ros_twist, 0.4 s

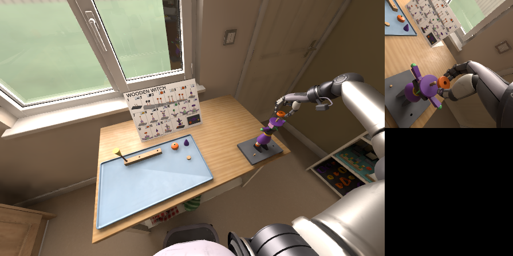R 503 -466 273, -2 5 -100, 86 51 1, 28, tips 13 20 104, 20 60 105, 5 61 105, -8 36 47. Base. Head -7 49. Camera 128 -13 659, 66 -8 -75, -13 -99 0

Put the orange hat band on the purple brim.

twist: {linear: {x: -0.025, y: 0.022, z: -0.014}, angular: {x: -0.03, y: -0.04, z: 0.00}}
gripper: {position: 0.013}
thumb: {thumb_x: 0.000, thumb_y: 0.000, thumb_z: 0.000}
index: {index_x: 0.000, index_y: 0.000, index_z: 0.000}
middle: {middle_x: 0.000, middle_y: 0.000, middle_z: 0.000}
ring: {ring_x: 0.000, ring_y: 0.000, ring_z: 0.000}
cmd_vel: {linear: {x: 0.000, y: 0.000}, angular: {z: 0.000}}
head: {pan: 0.00, tilt: 0.00}
